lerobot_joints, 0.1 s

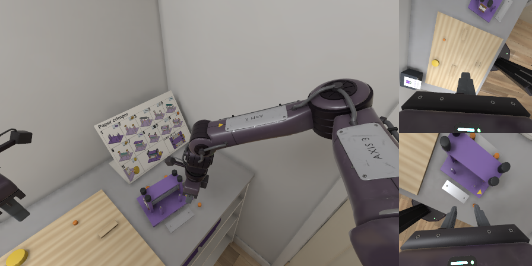R joints 99 32 -121 97 -54 3 94, 504 -118 137, 9 13 -99, 87 -49 1, 41. L joints 140 51 -130 112 -80 28 98, 443 268 350, -1 0 -100, -71 -70 1, 0. Torso joints 872. Base. Camera 138 -27 733, 73 -25 -64, -32 -95 0
{"right_j1.pos": 98.9, "right_j2.pos": 32.4, "right_j3.pos": -120.6, "right_j4.pos": 97.4, "right_j5.pos": -54.1, "right_j6.pos": 2.7, "right_j7.pos": 93.9, "right_grip.pos": 37, "left_j1.pos": 140.1, "left_j2.pos": 50.6, "left_j3.pos": -130.2, "left_j4.pos": 112.2, "left_j5.pos": -80.5, "left_j6.pos": 28.0, "left_j7.pos": 97.6, "left_grip.pos": 0, "t1.pos": 872.4, "forward.pos": 0.0, "left.pos": 0.0, "turn_left.pos": 0.0}

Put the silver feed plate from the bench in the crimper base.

{"right_j1.pos": 100.7, "right_j2.pos": 27.0, "right_j3.pos": -122.8, "right_j4.pos": 94.9, "right_j5.pos": -54.6, "right_j6.pos": 7.6, "right_j7.pos": 81.7, "right_grip.pos": 41, "left_j1.pos": 140.2, "left_j2.pos": 50.6, "left_j3.pos": -130.1, "left_j4.pos": 112.1, "left_j5.pos": -80.5, "left_j6.pos": 28.1, "left_j7.pos": 97.6, "left_grip.pos": 0, "t1.pos": 871.6, "forward.pos": 0.0, "left.pos": 0.0, "turn_left.pos": 0.0}
